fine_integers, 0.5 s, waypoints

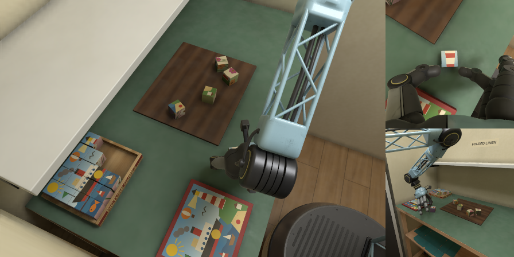R 558 102 48, 29 -42 -86, -79 -61 4, 37, tips 0 -31 158, 30 114 166, 0 29 161, -30 114 165. Camera 482 459 738, 29 -45 -84, -83 -56 1
55771,10229,4833,25227,-12218,6611,3709,0,-3123,15800,3034,11397,16557,0,2916,16053,-3034,11409,16547

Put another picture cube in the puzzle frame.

56183,9797,6093,21781,-21012,1201,4134,0,-3354,15807,3034,12430,15754,0,3118,16046,-3034,12450,15695
